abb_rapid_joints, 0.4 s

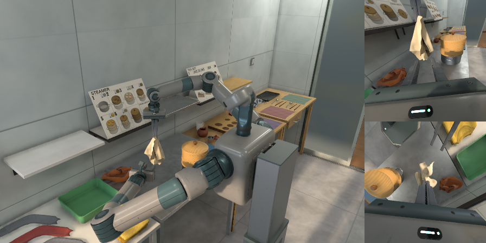R joints 119 13 -116 81 121 -78 104, 651 -37 352, 0 0 -100, 71 71 0, 2. L joints 53 59 -78 123 -136 7 21, 574 88 225, 47 -85 -23, -87 -49 0, 40. Torso joints 763. Base. Camera -455 1052 1126, 58 -71 -40, -77 -64 1
T_ROB_R: MoveAbsJ [118.6,13.0,-115.8,81.4,121.0,-77.7,103.6], vmax, fine, tool0;
T_ROB_R: g_MoveTo 1.9;
T_ROB_L: MoveAbsJ [53.5,59.2,-77.8,123.3,-136.2,7.1,20.6], vmax, fine, tool0;
T_ROB_L: g_MoveTo 39.8;
Set_torso [763.0];
Set_base [0.0,0.0,0.0];

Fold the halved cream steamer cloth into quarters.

T_ROB_R: MoveAbsJ [118.6,13.1,-115.8,81.5,121.0,-77.7,103.7], vmax, fine, tool0;
T_ROB_R: g_MoveTo 0.0;
T_ROB_L: MoveAbsJ [77.8,55.4,-105.4,114.4,-131.5,-10.4,22.4], vmax, fine, tool0;
Set_base [0.0,0.2,0.0];
